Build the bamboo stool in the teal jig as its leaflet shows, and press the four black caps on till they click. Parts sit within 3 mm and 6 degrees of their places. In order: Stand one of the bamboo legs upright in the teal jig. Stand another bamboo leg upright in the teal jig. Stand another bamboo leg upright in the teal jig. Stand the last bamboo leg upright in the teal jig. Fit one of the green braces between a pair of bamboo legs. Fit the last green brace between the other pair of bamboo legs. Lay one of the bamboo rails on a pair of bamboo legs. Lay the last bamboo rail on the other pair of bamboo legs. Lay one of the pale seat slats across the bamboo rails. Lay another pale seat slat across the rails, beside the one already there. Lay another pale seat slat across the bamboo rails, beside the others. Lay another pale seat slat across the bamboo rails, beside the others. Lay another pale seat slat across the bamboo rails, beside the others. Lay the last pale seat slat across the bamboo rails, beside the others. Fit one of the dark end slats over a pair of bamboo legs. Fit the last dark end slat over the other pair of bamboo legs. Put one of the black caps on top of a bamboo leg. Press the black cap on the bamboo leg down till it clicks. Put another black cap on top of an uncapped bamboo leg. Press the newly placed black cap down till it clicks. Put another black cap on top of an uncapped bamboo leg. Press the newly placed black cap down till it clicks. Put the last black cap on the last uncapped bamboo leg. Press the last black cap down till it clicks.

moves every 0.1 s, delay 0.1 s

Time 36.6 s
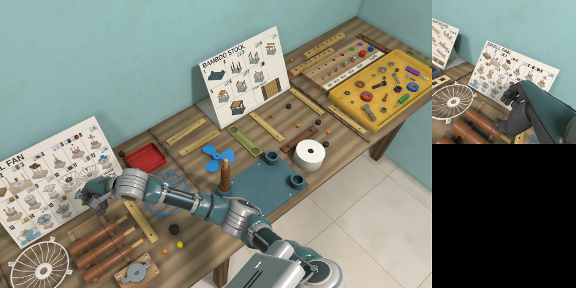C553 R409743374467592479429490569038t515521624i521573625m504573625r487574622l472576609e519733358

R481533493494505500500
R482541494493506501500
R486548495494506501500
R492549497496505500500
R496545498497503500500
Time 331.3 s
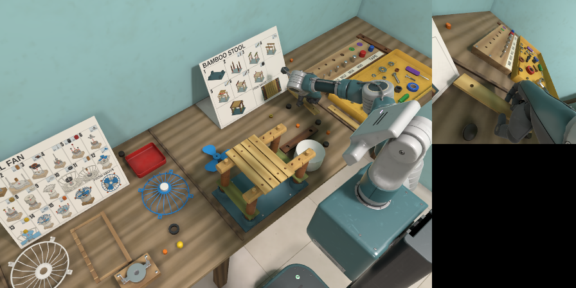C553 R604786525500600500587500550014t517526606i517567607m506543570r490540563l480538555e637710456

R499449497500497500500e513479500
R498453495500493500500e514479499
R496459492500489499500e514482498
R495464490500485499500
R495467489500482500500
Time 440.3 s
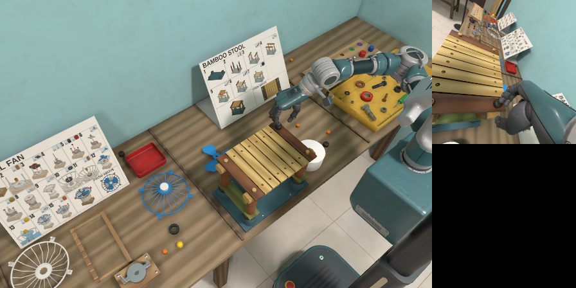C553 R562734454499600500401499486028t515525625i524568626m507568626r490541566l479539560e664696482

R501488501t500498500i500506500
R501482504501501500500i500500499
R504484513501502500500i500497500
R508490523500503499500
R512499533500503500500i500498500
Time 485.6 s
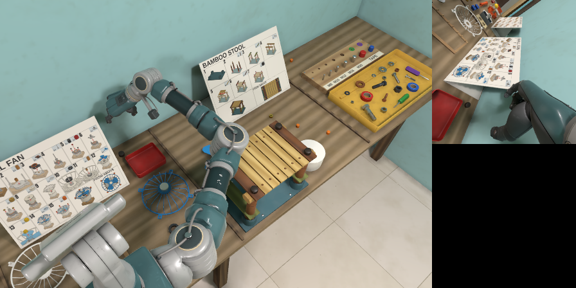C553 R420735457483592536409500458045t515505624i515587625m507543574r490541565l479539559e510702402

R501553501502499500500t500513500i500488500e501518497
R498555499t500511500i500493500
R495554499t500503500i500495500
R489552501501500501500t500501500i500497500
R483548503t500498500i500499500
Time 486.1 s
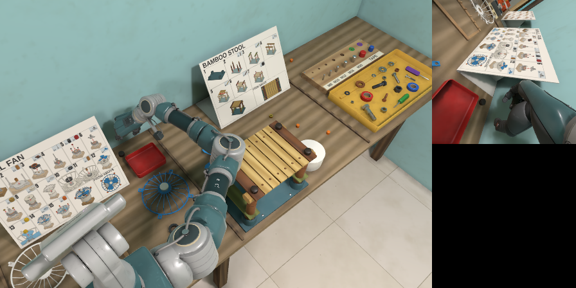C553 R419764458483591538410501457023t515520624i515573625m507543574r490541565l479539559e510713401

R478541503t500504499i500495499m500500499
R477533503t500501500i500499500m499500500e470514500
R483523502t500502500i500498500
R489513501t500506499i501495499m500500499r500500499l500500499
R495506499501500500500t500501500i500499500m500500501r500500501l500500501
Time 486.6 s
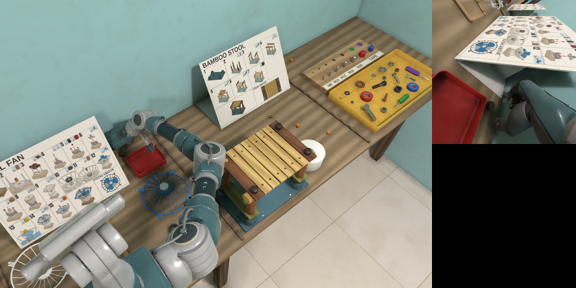C553 R409782461482591538410500457021t515521624i515571625m506543574r490541565l479539559e496722400

Rt500505499i500496499m500500499r500500499l500500499
Rt500498501i499503501m500500501r500500501l500500501
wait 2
Ri500501500
hold
R501498499
hold
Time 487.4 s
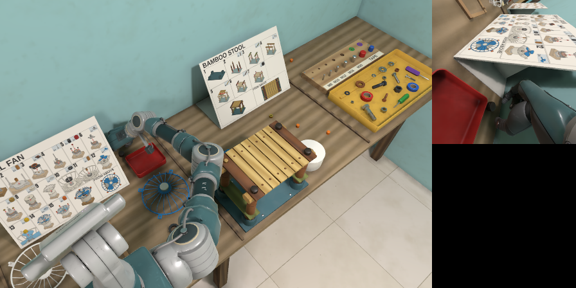C553 R408783461482590539410500457020t515523625i515571625m506543574r490541566l478539560e495723400

hold
hold
R498503497
R496508496
R495512496
R495514497
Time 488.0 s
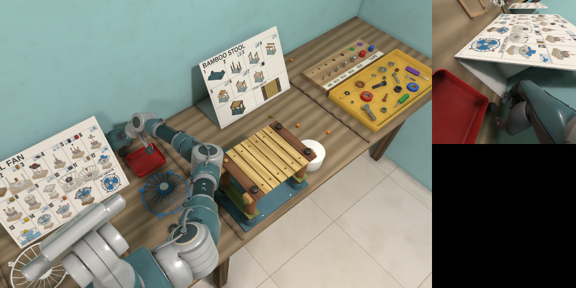C553 R407786461482590539410500457020t515523625i515571625m506543574r490541566l478539560e493725400

R497512497
R499507498
R500502498
R500500498
hold
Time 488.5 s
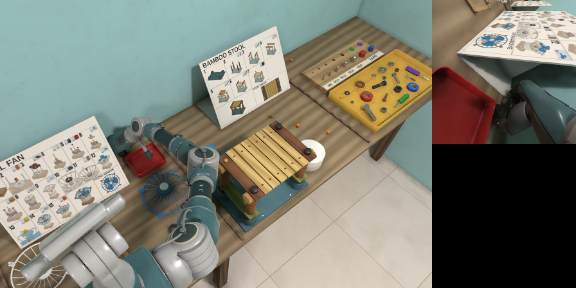C553 R406790460482590539410500457020t515523625i515571625m506543574r490541566l478539560e491727399

hold
R500500499
R500502499
R500504498
R500504498
R500504498
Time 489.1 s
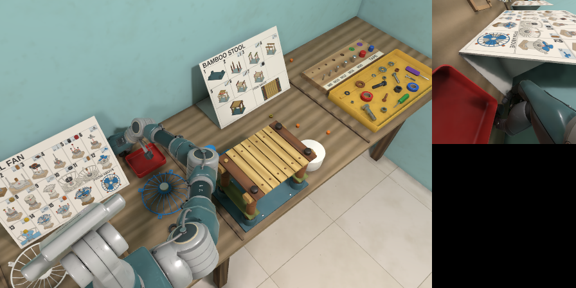C553 R406792460482590539410500457020t515523625i515571625m506543574r490541566l478539560e491727399

R500499498
hold
hold
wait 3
Rt500504500i500497500
Rt500506500i500496500
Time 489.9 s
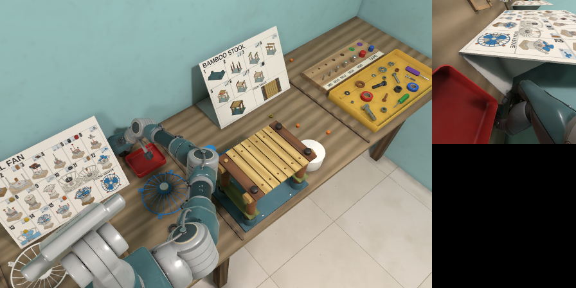C553 R406792460482590539410500457019t515523625i515571625m506543574r490541566l478539560e491727399

Ri500496500
Rt500505500i500496500
Rt500505500i500496500
Rt500505500i500495500
Rt501502499i500498499
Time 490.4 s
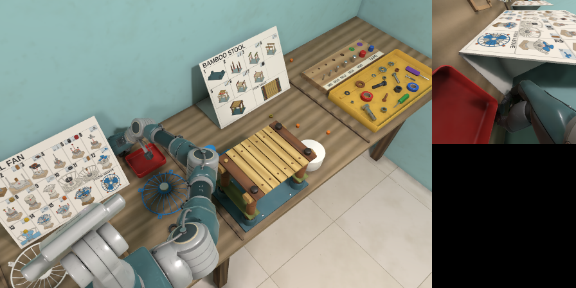C553 R406792460482590539410500457011t515529625i515566626m506543574r490541566l478539560e491727399

Rt501505498i501494498m500500498r500500498l500500498
Rt501507498i501493498m500500497r500500497l501500497
Rm500500497
Rm500500497r500500497l501501497
Rm500500497r500500497
Rm500500497l500500498
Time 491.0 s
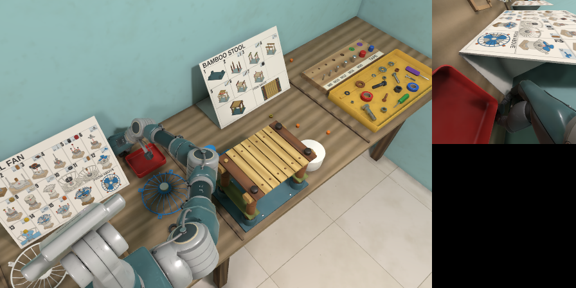C553 R406792460482590539410500457009t515530624i515565625m506543571r490541562l479539556e491727399

Rr500500498l501499499
hold
Rm500500499
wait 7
R500496499
R501492498
R503484498
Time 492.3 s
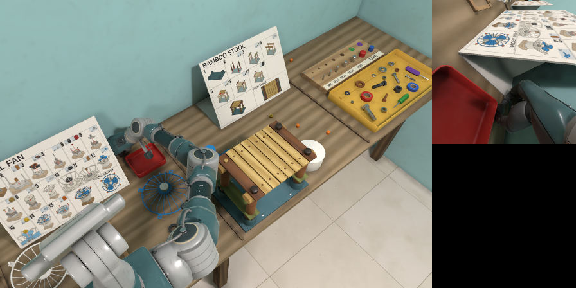C553 R406791460482590539410500457009t515530624i515565625m507543568r490540560l480539555e491727399

R506477497
R512468496
R517463495
R523459495
R525458494500501500500e531479500
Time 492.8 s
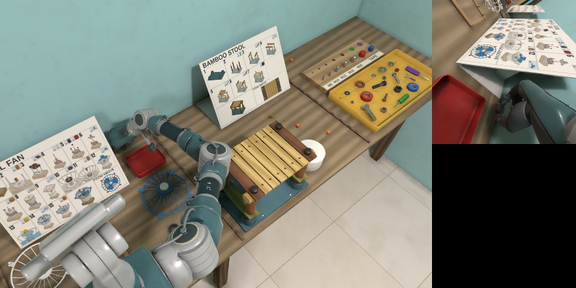C553 R412776459482590539410501457009t515530624i515565625m507543568r490540560l480539555e500721400

R523456494500503500500e529478499
R520455494499504500500e524480498
R515452495499505500500e519480498
R512450496500507500500
R512451496500508500500
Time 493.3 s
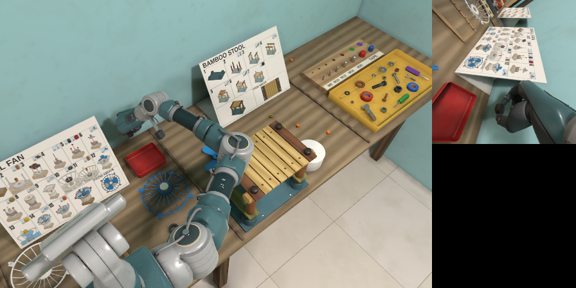C553 R423752457484590540407500464009t515530624i515565625m507543568r490540560l480539555e515710399

R514453495500508500500
R519457494500508500500
R523461494500508500500
R525470493500507500500
R524479493500506500500
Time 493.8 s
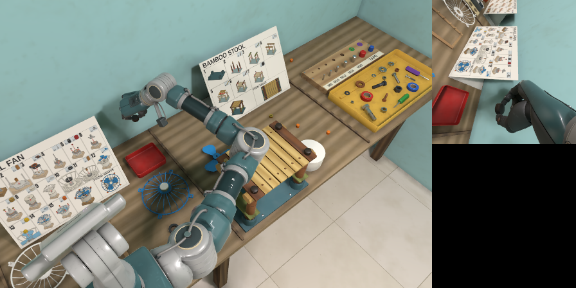C553 R435728454491590542402500479009t515530624i515565625m507543568r490540560l480539555e527700396

R519486495500504499500
R512491496500502499500
R505496497
hold
hold
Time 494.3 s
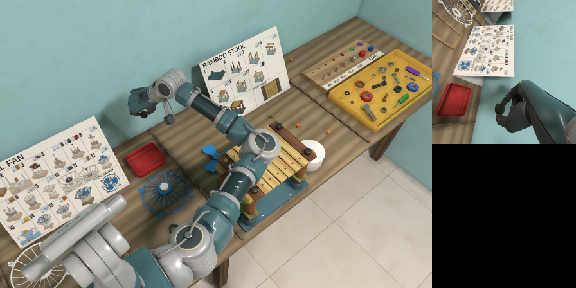C553 R441724453493590543401501483009t515530624i515565625m507543568r490540560l480539555e531699394

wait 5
B498499500
B490496500
B479491500
B468486499
B459482499
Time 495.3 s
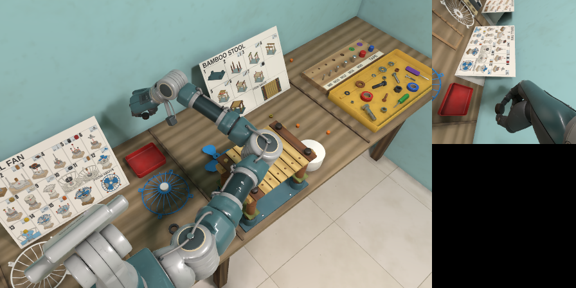C553 R444724451493590542401501483009t515530624i515565625m507543568r490540560l480539555e535699391

R501499498500500501500 B451479499
B446476500
R498500498 B442474500
B440474499
B439474499
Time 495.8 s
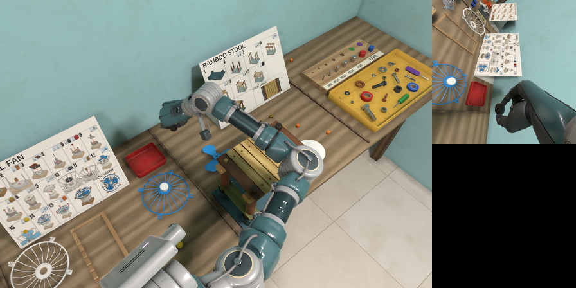C553 R470724437493590542401500483009t515530624i515565625m507543568r490540560l480539555e561699377

B442475499
B446476500
B452479500
B459482500
B468486499
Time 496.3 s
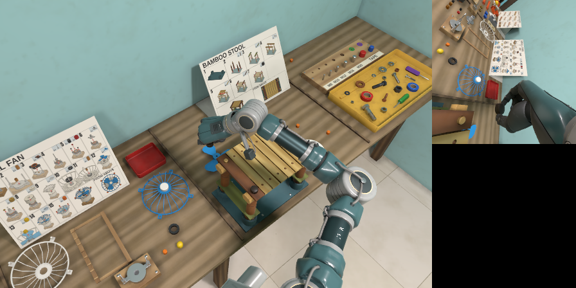C553 R500724421493590542401500483009t515530624i515565625m507543568r490540560l480539555e589699361

B478490499
B489495500
hold
hold
hold
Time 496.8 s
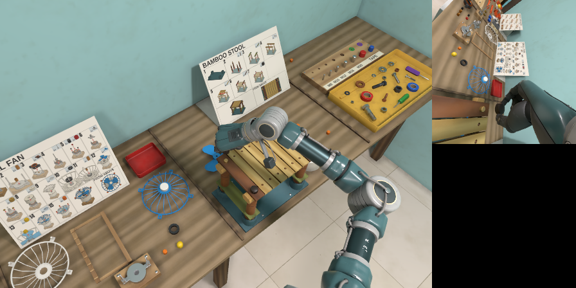C553 R510724415493590542401500484009t515530624i515565625m507543568r490540560l480539555e600699356

hold
hold
hold
hold
hold
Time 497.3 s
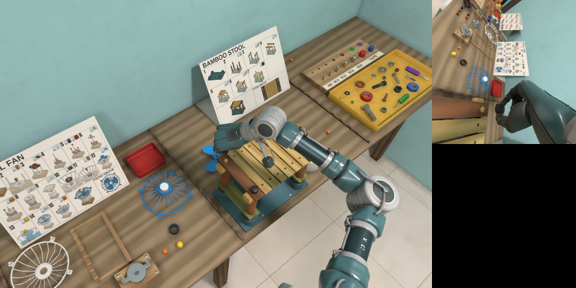C553 R510724415493590542401500484009t515530624i515565625m507543568r490540560l480539555e600699355

R500498498500501500500
R502497498
R502498498501501500500
R501501497501502500500
R500504497
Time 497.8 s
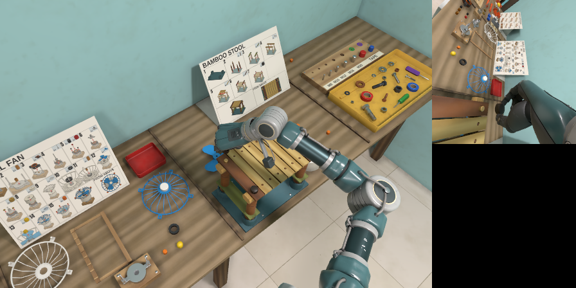C553 R510724415494590543401500485009t515530624i515565625m507543568r490540560l480539555e600699355

R500505498
R500504499
hold
R500499498
hold
hold
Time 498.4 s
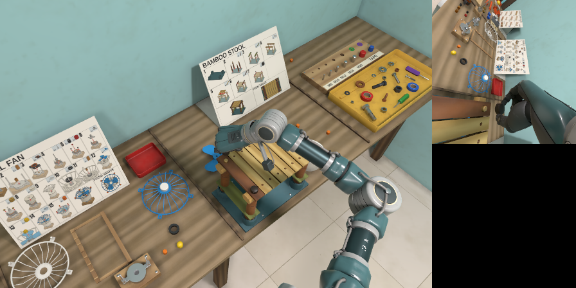C553 R510726415494590543401500486009t515530624i515565625m507543568r490540560l480539555e601699355

hold
R501504498
R501510498
R501516498
R501518498
R501515498
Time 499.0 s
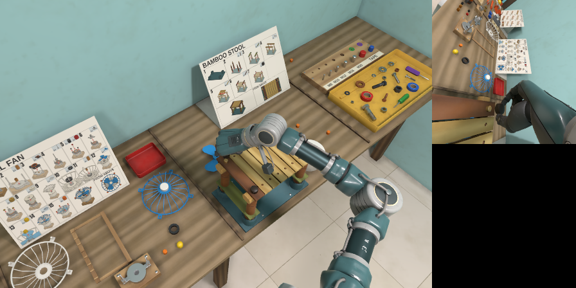C553 R511732415494590543401500486009t515530624i515565625m507543568r490540560l480539555e602700354

R500510498
hold
hold
R500499498
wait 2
R499501498
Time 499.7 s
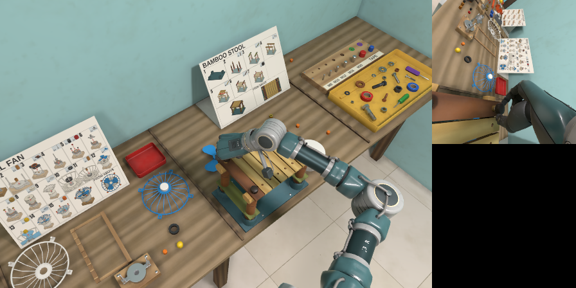C553 R511734415494590543401500486009t515530624i515565625m507543568r490540560l480539555e603701353

R499503498
R500505498
R500505498
R500504499
R500504499
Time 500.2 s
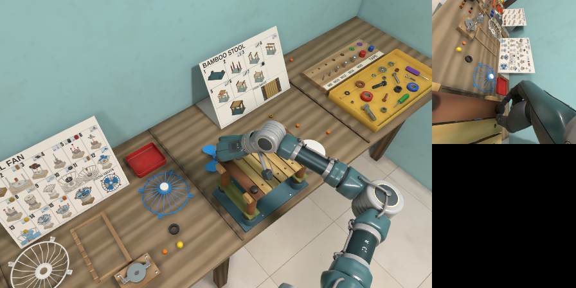C553 R511737415494590543401500486009t515530624i515565625m507543568r490540560l480539555e603701353

R500505498
R500505498
R500504498
R500499498
Ri501496499l500499500
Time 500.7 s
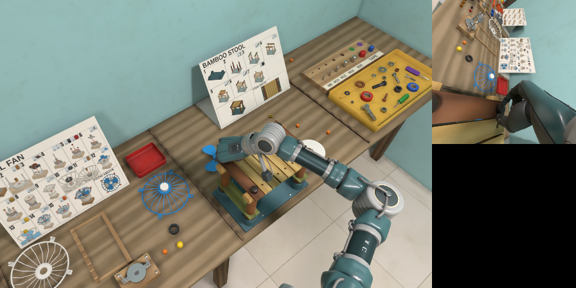C553 R511738415494590543401500486009t514531624i515565625m507543568r490540560l480539555e603702353

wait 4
Rt501504499i501496499
Rt500501500i500499500
Rt500499500i500501500
Rt500499500i500501500
Rt500498500i500502500
Rt500498500i500502500
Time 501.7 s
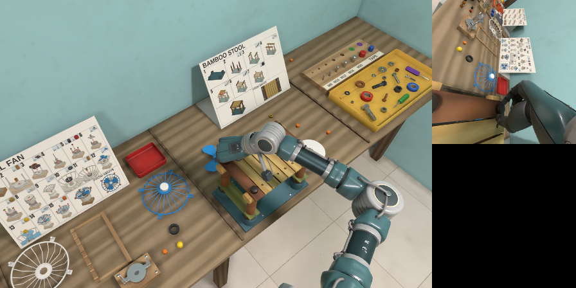C553 R511738415494590543401500486011t514529624i515567625m507543568r490540560l479538555e603702353

Ri500502500
Ri500502500
R499499499i500502500
hold
hold
R500497498
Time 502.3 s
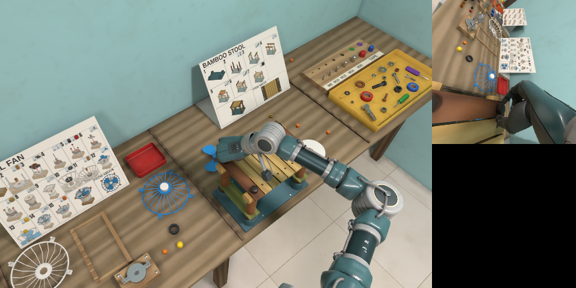C553 R511738415494590543401500486014t514528624i515570625m507543568r490540560l479538555e603702353

R500494498t500498500i500499500m500500501r500500501l500500501
R503489498t501497500i500498500m500500503r500500502
R506486499m500500505r500500504l500500502
R510489499i500499500m500500505r500500504
R511494499m500500502l501500502
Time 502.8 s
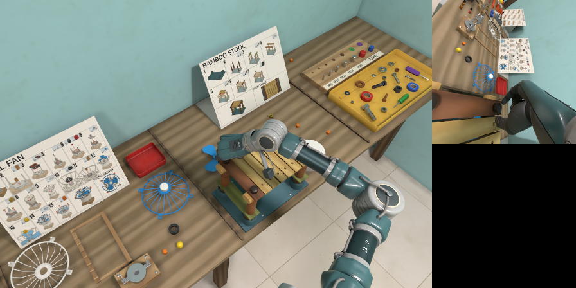C553 R512734415494590543401500486016t515525624i515569625m507543570r490540562l479538556e604701353

R507498499m500500502r500500502
R502499499
Rl500501501
hold
Rr500500501
